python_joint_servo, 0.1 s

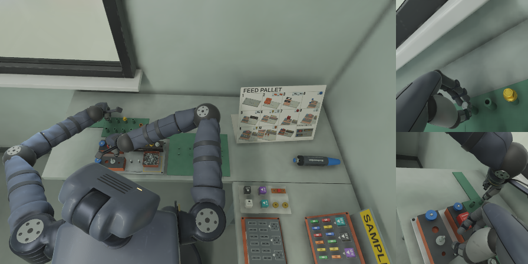R joints 102 11 -112 109 54 -49 90, 452 118 110, -7 15 -99, 85 52 2, 6, tips 16 32 124, 17 62 125, 6 45 64, -10 42 57, -22 41 51. L joints 78 32 -93 77 43 -58 69, 702 186 47, 9 1 -100, -99 -14 -9, 10, tips 15 -34 125, 24 -59 126, 6 -59 126, -10 -40 66, -22 -39 60. Torso joints 680. Camera -82 -153 1062, 54 -10 -84, -11 -99 5
right.servo_j([1.779, 0.184, -1.958, 1.907, 0.938, -0.853, 1.567])
right.gripper.move(0.006)
right.move_thumb(0.016, 0.032, 0.124)
right.move_index(0.017, 0.062, 0.125)
right.move_middle(0.006, 0.045, 0.064)
right.move_ring(-0.010, 0.042, 0.057)
right.move_little(-0.022, 0.041, 0.051)
left.servo_j([1.366, 0.564, -1.621, 1.341, 0.747, -1.010, 1.204])
left.gripper.move(0.010)
left.move_thumb(0.015, -0.034, 0.125)
left.move_index(0.024, -0.059, 0.126)
left.move_middle(0.006, -0.059, 0.126)
left.move_ring(-0.010, -0.040, 0.066)
left.move_little(-0.022, -0.039, 0.060)
torso.move(0.680)

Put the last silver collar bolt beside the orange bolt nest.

right.servo_j([1.722, 0.353, -1.920, 1.906, 1.022, -0.744, 1.582])
right.gripper.move(0.010)
right.move_thumb(0.016, 0.029, 0.124)
right.move_index(0.015, 0.065, 0.125)
right.move_middle(0.006, 0.044, 0.068)
right.move_ring(-0.010, 0.041, 0.061)
right.move_little(-0.021, 0.040, 0.054)
left.servo_j([1.364, 0.566, -1.621, 1.340, 0.746, -1.008, 1.204])
left.gripper.move(0.000)
left.move_thumb(0.015, -0.038, 0.123)
left.move_index(0.023, -0.057, 0.125)
left.move_middle(0.006, -0.058, 0.125)
left.move_little(-0.021, -0.039, 0.059)
